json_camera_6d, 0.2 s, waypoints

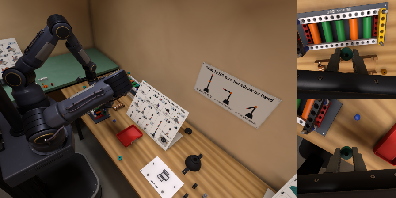R -288 90 1059, -10 75 65, 98 18 -6, 23. L -409 -46 1204, -9 75 65, -50 -60 62, 24. Base. Camera 930, 10 -75 -65
{"right": {"position": [-0.288, 0.090, 1.059], "rotation": [0.168, -0.634, 0.755, 0.981, 0.185, -0.064], "gripper": 0.023}, "left": {"position": [-0.409, -0.046, 1.204], "rotation": [-0.859, 0.272, -0.434, -0.504, -0.601, 0.621], "gripper": 0.024}, "base": [0.000, 0.000, 0.000]}

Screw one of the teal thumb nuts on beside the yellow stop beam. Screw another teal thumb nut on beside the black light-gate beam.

{"right": {"position": [-0.321, 0.068, 1.069], "rotation": [-0.065, -0.658, 0.750, 0.993, 0.032, 0.115], "gripper": 0.001}, "left": {"position": [-0.431, -0.067, 1.226], "rotation": [-0.764, 0.367, -0.531, -0.639, -0.548, 0.540], "gripper": 0.001}, "base": [0.000, 0.000, 0.000]}
